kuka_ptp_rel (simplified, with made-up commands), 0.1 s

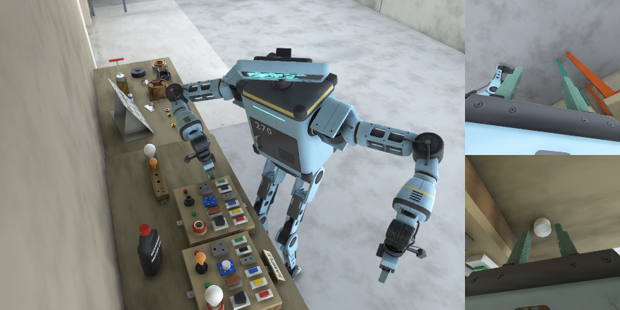R joints 83 62 -103 130 -109 71 -84, 265 -243 31, -18 8 -98, -44 -90 1, 43. L joints 66 106 -80 100 96 -60 96, 249 646 107, 0 1 -100, 97 24 0, 68. Torso joints 479. Base. Camera 1151 802 1258, -55 -55 -63, -70 72 -2

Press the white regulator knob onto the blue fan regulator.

R: PTP_REL {A1 -0.47, A2 -0.50, A3 -0.22, A4 -0.73, A5 -0.44, A6 -0.47, A7 -0.04}
